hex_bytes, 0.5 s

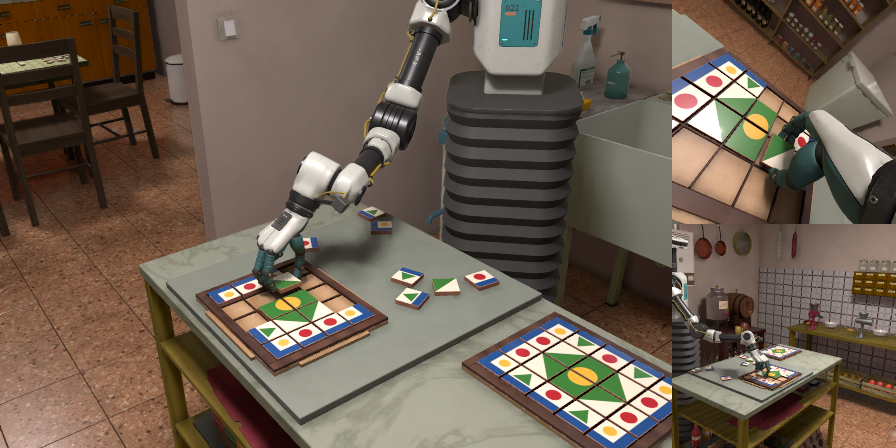R -127 696 1159, 0 100 0, -81 0 -59, 46, tips 15 16 125, 24 77 125, 7 77 125, -10 43 56, -22 42 51. Base. Camera 751, -1 45 90, 100 3 0

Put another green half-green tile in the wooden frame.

8027FA8868047FF81DAD280E80E7FE800800800800800800800800800800800800800800800
